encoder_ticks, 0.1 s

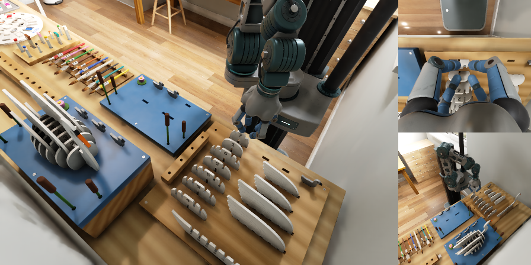R joints 54 -95 -11 137 1 55 -5, 337 17 958, 0 -2 -100, 71 71 -1, 30, tips 0 -25 157, 25 0 157, 0 24 157, -25 0 157. Torso joints 583. Base. Camera 802 110 1491, -52 -31 -80, -59 81 7
2664,963,1924,3607,2060,2670,1996,30,0,-25,157,25,0,157,0,24,157,-25,0,157,583,0,0,2048

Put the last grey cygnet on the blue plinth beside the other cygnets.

2656,873,2028,3510,2051,2658,2101,30,0,-25,157,25,0,157,0,24,157,-25,0,157,582,0,0,2048
